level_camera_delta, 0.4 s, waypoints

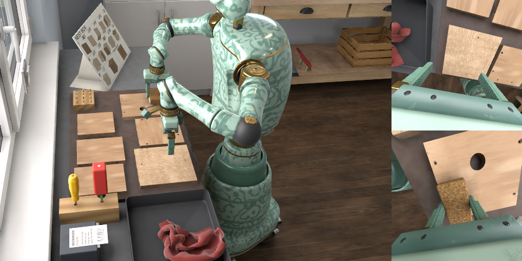R -118 1157 1818, -6 100 -3, -98 -7 -20, 54. L -37 1024 1315, 0 100 0, -19 0 98, 110. Base. Camera 1215, 3 59 80, 100 -6 0

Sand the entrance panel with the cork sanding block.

R417505482500500501490 L499500500 B500500500
